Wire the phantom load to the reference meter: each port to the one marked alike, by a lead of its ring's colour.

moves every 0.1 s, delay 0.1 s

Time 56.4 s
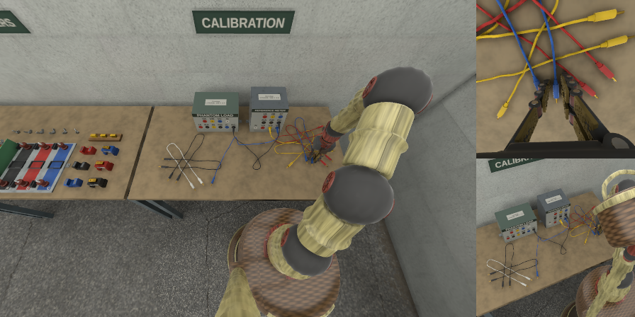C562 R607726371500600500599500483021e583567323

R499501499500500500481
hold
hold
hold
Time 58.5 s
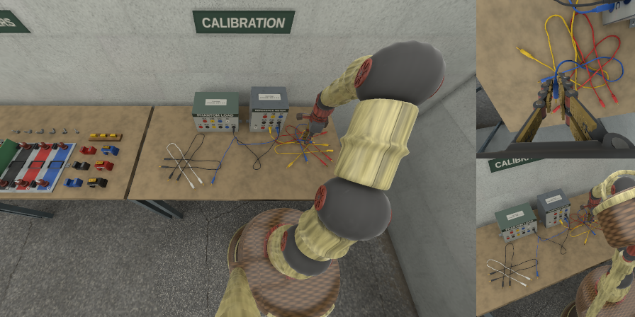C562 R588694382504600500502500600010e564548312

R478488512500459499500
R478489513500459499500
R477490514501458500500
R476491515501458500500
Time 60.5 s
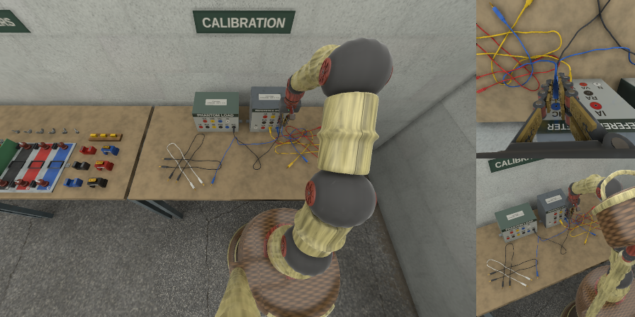C562 R560692405500600507400500497010e554553321

R501498506501500500500
R500496505502500500500
hold
Re499500508
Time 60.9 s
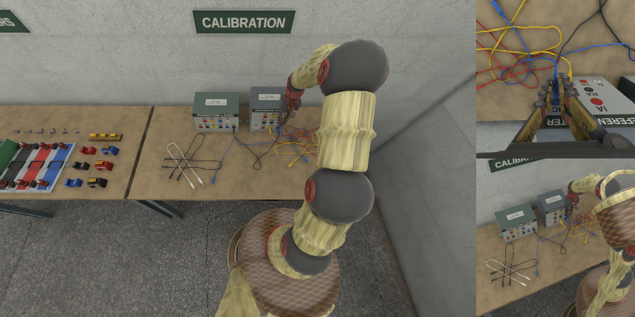C562 R560692408499600507400499497010e554555323

R501497501
hold
hold
R501497502
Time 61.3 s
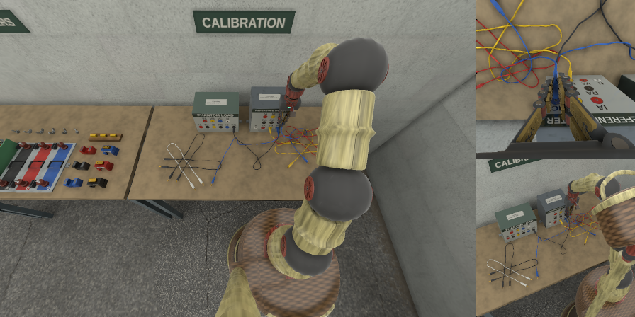C562 R560692408499600508400499497010e554554323

R501496505
R501496508502500499500
R501495510503500499500
R501495510
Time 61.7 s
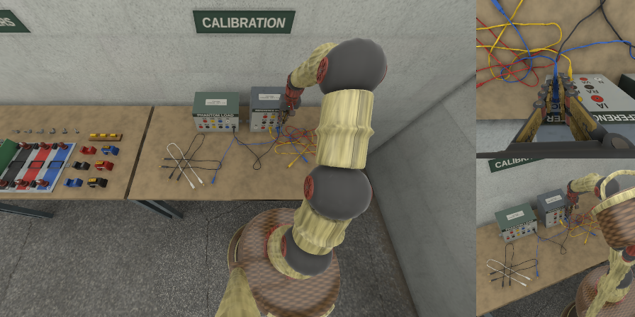C562 R560692410500600508400500496010e554555325

R501494511503501500500
hold
hold
R501496504502500500500
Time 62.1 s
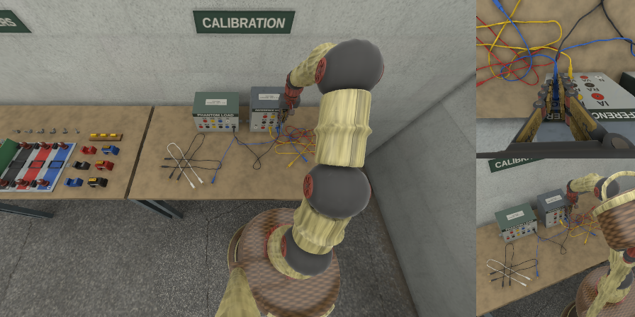C562 R560692412500600508400500497010e554556327

R501498500500500500511
R501498498
hold
hold
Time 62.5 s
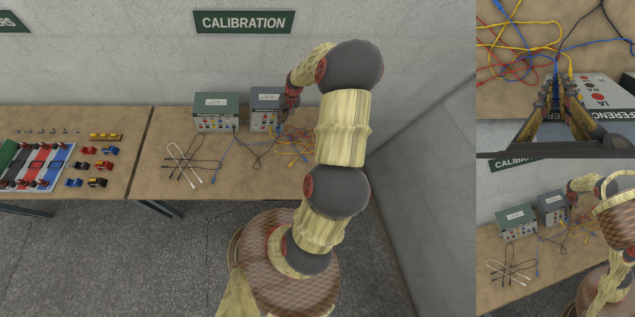C562 R560692411500600507400500497010e554556326

hold
hold
hold
hold
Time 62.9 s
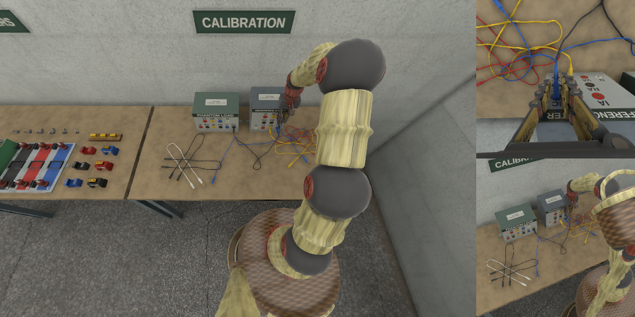C562 R560691411500600508400500497021e554555325

R500497498
R500489497
R501479494500501500500
R506473484500510500500
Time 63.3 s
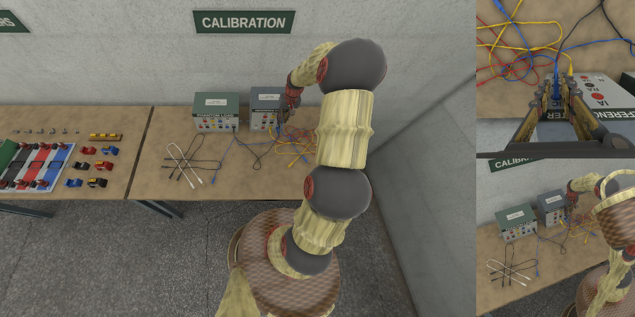C562 R560690410500600508400500497021e554554323

R512474475499520500500
R518486471499531501500
R522501473499538501513
R522511476498542501500
